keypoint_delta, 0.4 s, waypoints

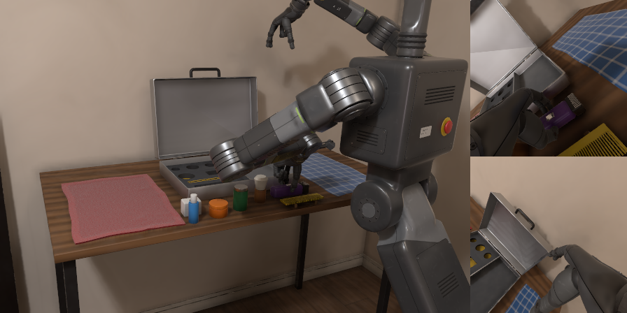R 170 72 1612, 0 100 0, -64 0 77, 96, tips 15 -12 123, 23 106 124, 6 106 125, -10 40 66, -22 39 60. L 204 525 1347, -1 100 2, 38 2 -92, 33, tips 16 -27 123, 24 -75 125, 6 -75 124, -10 -40 62, -21 -39 56. Base. Camera 560, 1 30 95, 100 -4 0

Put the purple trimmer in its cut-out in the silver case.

R500500500500500500500500500t500500500i499500500m499500500r500500500l500500500 L499499503504498490499501502t499506502i500503501m500502501r500500504l500500503
